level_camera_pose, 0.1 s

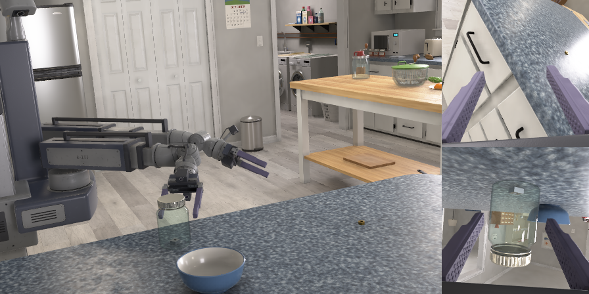R -144 479 1311, -10 41 -91, 99 0 -11, 80. L 105 468 1637, 85 36 -39, -11 -60 -79, 80. Camera 1451, -2 23 97, 100 7 0
R464620578490541409599500489080 L526617659585536461489440421080

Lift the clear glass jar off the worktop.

R464620577
